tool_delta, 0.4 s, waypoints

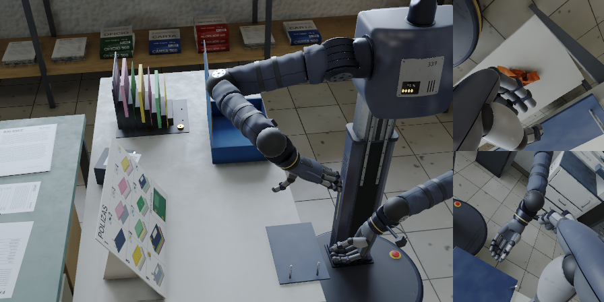R 197 980 1065, 0 100 6, 99 -1 13, 96, tips 15 -36 106, 21 130 107, 4 130 108, -13 131 104, -30 124 84. L 307 1238 1065, -97 21 -13, -21 -98 -2, 24, tips 15 -27 124, 21 -66 125, 4 -67 125, -12 -67 122, -28 -69 109. Base. Camera 2046, -1 62 78, 100 2 0

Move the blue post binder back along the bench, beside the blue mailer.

R500500501t501500501i500499500r500500500l500501499 L499508551500500500499t500500500i500500500m500500500r500500500l500500500 B500500500
